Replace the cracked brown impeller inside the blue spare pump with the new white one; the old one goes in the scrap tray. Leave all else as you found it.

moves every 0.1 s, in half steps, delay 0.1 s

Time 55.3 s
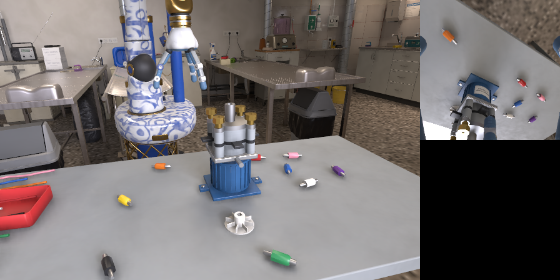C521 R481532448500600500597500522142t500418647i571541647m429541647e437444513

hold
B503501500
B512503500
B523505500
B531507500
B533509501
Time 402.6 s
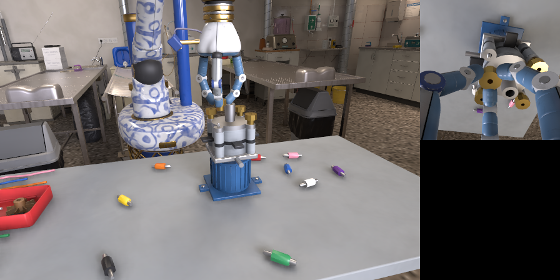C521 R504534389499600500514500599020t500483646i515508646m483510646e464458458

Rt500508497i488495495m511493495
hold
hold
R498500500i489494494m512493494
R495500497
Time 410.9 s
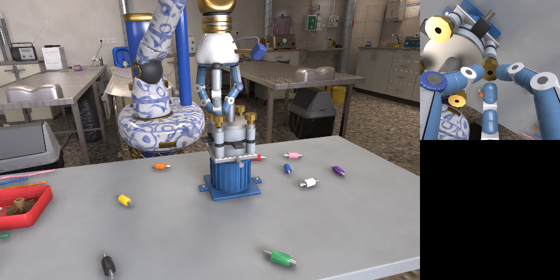C521 R503537388500600500421500438016t500484646i513508646m486508647e480460465

R500500500500380500500
R500498500500382500500e485496495
R500498500500382500500
R500500500500380500500
R498500500502382500500
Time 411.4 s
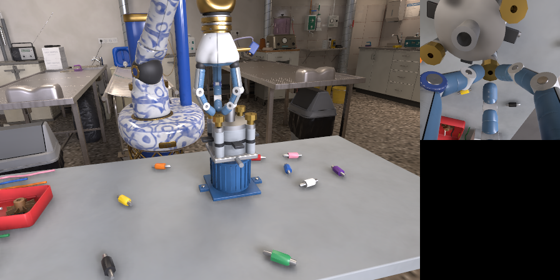C521 R503537388500600499522499402016t500484646i513508646m486508647e474459463

R500500500502382500500
R502500500500382500500
R500500500500384498500
R500500500500382500500
R500500500500382500500
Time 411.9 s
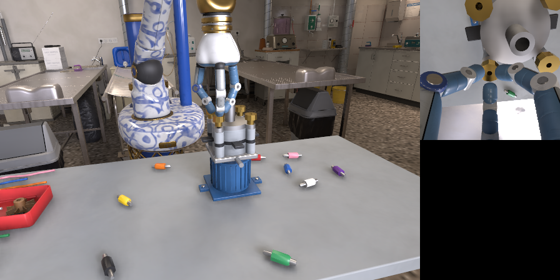C521 R503537388500600500597500477016t500484646i513508646m486508647e469458461

R500500502502382500500e489498494
R498500500500382500500
R500500500500382500500
R500506500500418500500
R500514500
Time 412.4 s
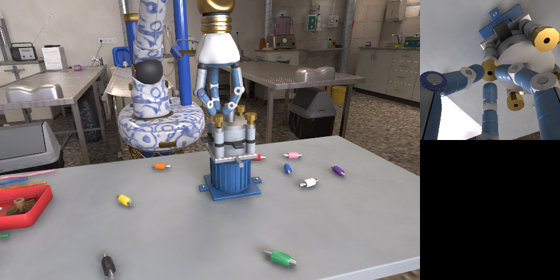C521 R503537388500600500571500571016t500484646i513508646m486508647e466457459

R500514502500530500500
R500508502500584500500
R498508500500612500500i500501501
R498508500502622500500
R498508500502622500500t500501501
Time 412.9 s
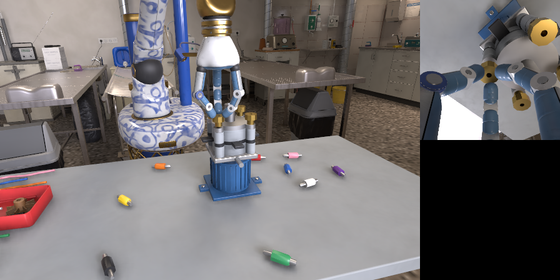C521 R503538388501600499591500541015t500484646i514508646m487509646e467457460

R498508500502620502500m499498501e525506509
R498508502500622502500e526506512
R500508502500622500500e523504509
R498508500502622500500
R498508500502620500500m499496500
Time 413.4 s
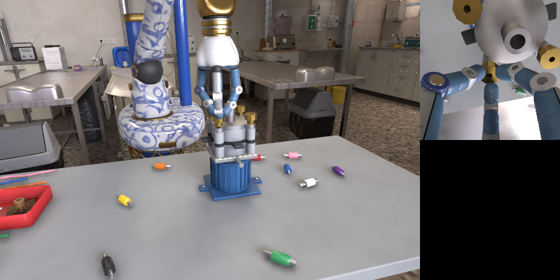C521 R503538388500600499568499427015t500485647i513508647m487510647e474459462

R500508502500622500500
R500508502500620500500t500499500
R500508502502620500500
R500508502502620500500m498495501
R500508502500622500500e529510510
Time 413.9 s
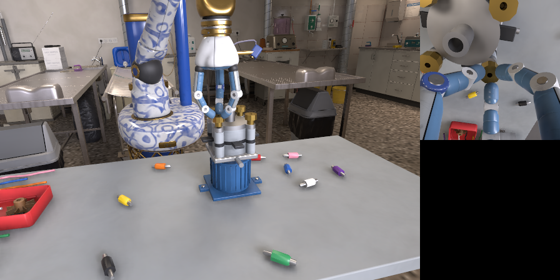C521 R503538388500600500464500407015t500485647i514508647m487509646e478460464

R500508502500622500500
R502508502500622500500i499500500m497496501
R502508502500620500500
R502508502500620500500
R502508500500622500500i499500500
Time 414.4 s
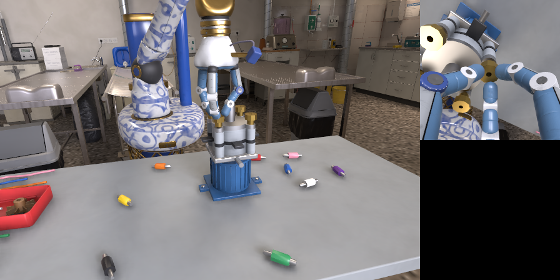C521 R503538388500600500400500493015t500484647i514508647m488508647e485462467

R502508500500622500500m496496500e533520507
R502508500500618500500t500501499e535522507
R502508498500584500500
R502508498500536500500m497497501
Rt500501500
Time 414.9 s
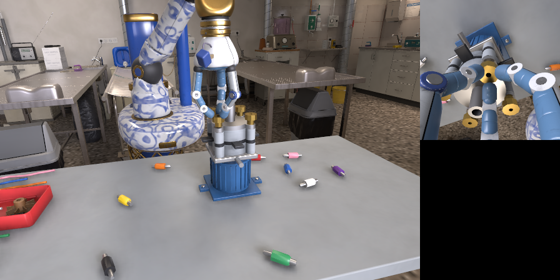C521 R503538388500600500433501574015t500484646i513508647m486507646e491466469

hold
hold
R502500498
R502492498t500502500i501500500
R500490500500466500500
R498492500500418500500t500500501m502501500
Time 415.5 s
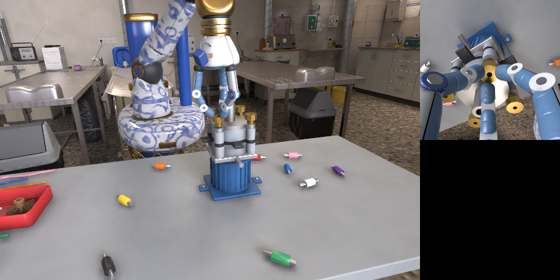C521 R503538388500600500435500576015t500485646i513508647m484505647e491466469

R500498500500390500500t500499500m503503499
R502500500500382500500
R500498500500382500500
R498498500500380498500
R500500500500382498500
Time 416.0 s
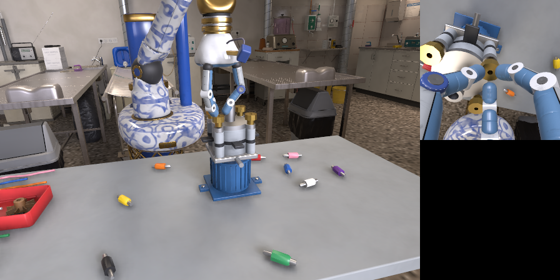C521 R503537388500600500402500479015t500485646i514508647m487507646e482461466

R500500500500382500500e483492494
R500498500500382500500
R500500500500380500500
R500500500500382500500
R500500500500382500500
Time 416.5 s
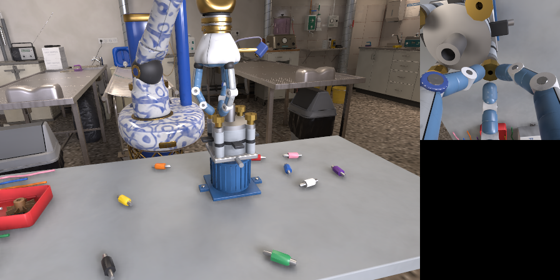C521 R503537388500600499477499403015t500485646i514508647m487507646e477459464

R500500500502382500500
R500500500502380500500
R500500500500382498500
R500498500500384498500e487496495
R500498500500382500500
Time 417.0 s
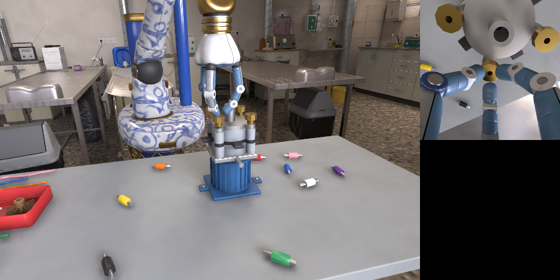C521 R503537388501600500578499437015t500485646i514508647m487508646e471458462

R500500500500380502500
R500500502500382500500
R500500502500382500500
R500500500500382500500
R500500500502384500500
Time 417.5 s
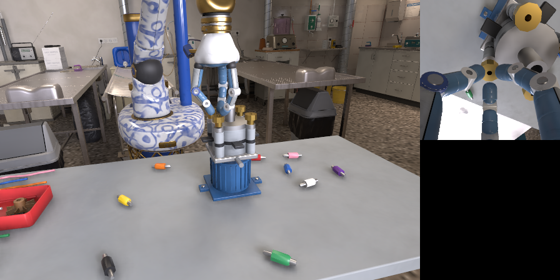C521 R503537388500600499590500543015t500485646i514508647m487508646e467457460

R500506500500416500500
R498514500
R500514500500530500500
R500508500500584500500
R500508500500612500500e522504511
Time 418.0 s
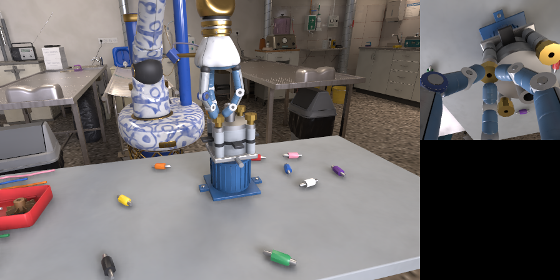C521 R503538388500600500574500567015t500485646i514507646m487508646e466458459

R500508500500618500500m500500501e525504509
R500508500502622500500e521504506
R498508500502622500500m500499501
R498508500500622502500
R498508500500620502500i499502501m499498501
